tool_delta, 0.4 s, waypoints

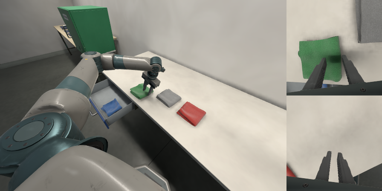R 591 364 106, 0 100 0, 6 0 -100, 18. L 26 519 543, -16 97 18, 65 24 -72, 46. Base. Head 32 46. Camera 1365, 0 72 69, 100 0 0

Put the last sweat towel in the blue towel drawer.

R500500500 L500506528500500500500
